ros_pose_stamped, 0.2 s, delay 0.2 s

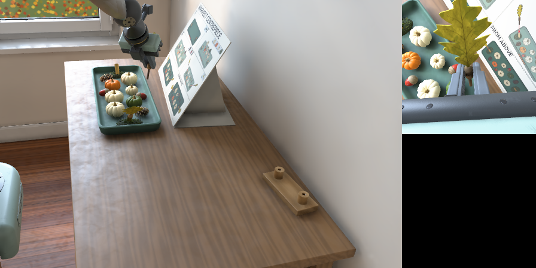R 411 -476 147, 44 -35 -83, -55 -83 6, 12. Camera -767 -252 635, 81 -28 -52, -29 -96 6
pose: {position: {x: 0.4115, y: -0.4759, z: 0.1472}, orientation: {x: 0.919, y: -0.267, z: 0.269, w: 0.110}}
gripper: {position: 0.0122}

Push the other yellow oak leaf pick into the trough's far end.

pose: {position: {x: 0.5099, y: -0.4521, z: 0.1466}, orientation: {x: 0.949, y: -0.190, z: 0.235, w: 0.084}}
gripper: {position: 0.0072}
